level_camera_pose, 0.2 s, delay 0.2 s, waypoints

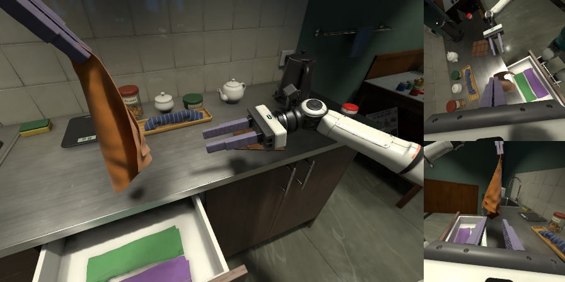R -6 286 368, -97 18 -17, -17 0 98, 44. L -208 74 323, 46 84 30, 12 28 -95, 2. Base. Head -22 38. Camera 1363, 0 62 79, 100 0 0
R498571342403518483483500598044 L448519331546584530512528405002 B500500500 E500500

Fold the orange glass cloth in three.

R499571342403519483483501599044 L448518331550580532525522406004 B501500500 E501500
